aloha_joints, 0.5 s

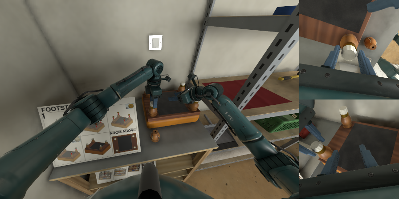R joints 37 34 -27 103 -121 64 -10, 577 -138 212, 59 57 -57, 70 -72 0, 52. L joints 75 -3 -61 56 60 -105 156, 547 -20 189, 0 1 -100, -97 -26 0, 45. Torso joints 425. Base. Head 0 39. Camera 115 0 564, 78 0 -63, 0 -100 0
[1.312, -0.051, -1.068, 0.980, 1.053, -1.836, 2.730, 0.41, 0.647, 0.598, -0.475, 1.797, -2.111, 1.113, -0.170, 0.47, 0.425, 0.000, 0.000, 0.000, 0.001, 0.681]

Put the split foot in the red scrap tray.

[1.312, -0.049, -1.071, 0.980, 1.055, -1.833, 2.699, 0.20, 0.647, 0.598, -0.475, 1.797, -2.111, 1.113, -0.170, 0.47, 0.425, 0.000, 0.000, 0.000, 0.003, 0.680]
